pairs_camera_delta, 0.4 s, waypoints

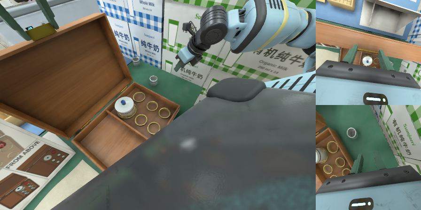R 104 -181 498, -26 22 94, 77 -55 34, 32. L -297 -193 262, -29 34 90, 55 -71 44, 60. Base. Head -36 58. Camera 490, 0 -53 -85

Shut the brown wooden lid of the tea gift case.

R: position x=+0 y=+0 z=+0 | L: position x=+2 y=+1 z=-1 grip=-6 | base forward=+0 left=+0 turn_left=+0.0
